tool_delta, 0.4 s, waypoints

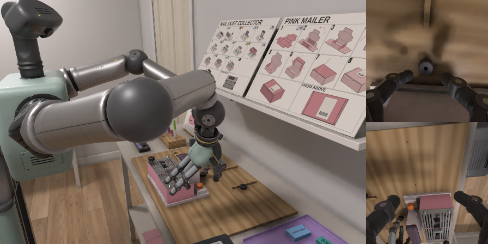R 38 439 740, -9 97 23, -93 1 -38, 74, tips 0 -47 145, 23 102 129, 0 45 146, -23 102 129. L 58 556 1047, 0 100 0, 38 0 -93, 37, tips 0 28 145, 23 -100 131, 0 -27 147, -23 -101 131. Base. Camera 614, -1 32 95, 100 4 0

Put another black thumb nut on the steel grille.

R500500500500500500501t500500500i500499501m500500500r500500500 L502497528500501500499t500500500i500498498m500500500r500498498 B500500500
